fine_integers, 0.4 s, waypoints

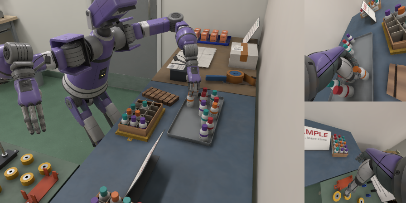R 330 -540 274, 0 0 -100, 86 -50 0, 96, tips 15 -12 123, 21 106 124, 4 106 125, -13 107 122. L 513 184 88, 0 0 -100, -71 71 0, 19, tips 15 -29 125, 24 -64 125, 6 -62 126, -10 -40 66. Base. Camera 1017 -839 741, -51 68 -53, 81 59 -2
32994,-53980,27361,27191,15654,-41,9600,1496,-1203,12307,2110,10564,12424,395,10633,12532,-1254,10668,12163,51310,18384,8838,-11985,29034,-12,1874,1525,-2928,12497,2390,-6366,12537,607,-6239,12593,-991,-3995,6598,0,0,0

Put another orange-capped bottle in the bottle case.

33002,-53979,27355,27192,15655,-43,9600,1492,-1200,12307,2112,10562,12425,393,10631,12533,-1256,10666,12164,51261,18192,10437,-11984,29037,-8,273,1581,-4046,12194,2301,-6079,12452,607,-5764,12375,-991,-3995,6298,3,-13,0
